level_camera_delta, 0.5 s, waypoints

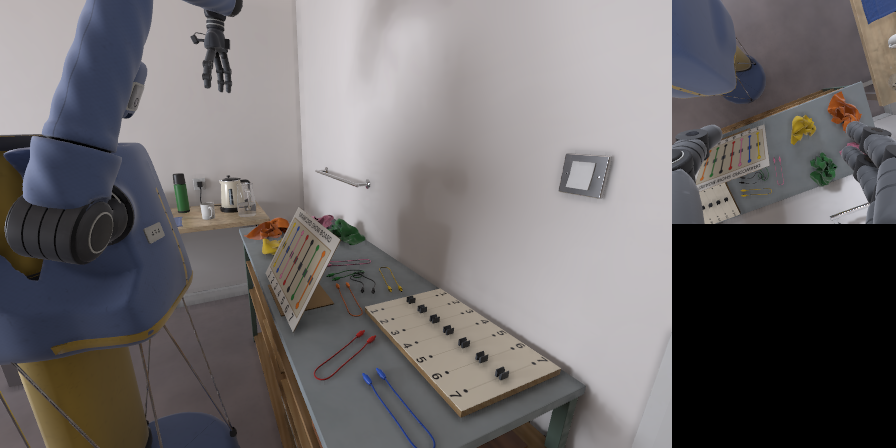R -439 -156 1267, -11 99 2, 4 -2 100, 138, tips 0 -81 177, 15 79 179, -15 79 179. Base. Camera 566, 0 29 96, 100 1 0

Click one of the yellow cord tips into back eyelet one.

R613512529509572538467t500513500i500478499m500478499 B500500500
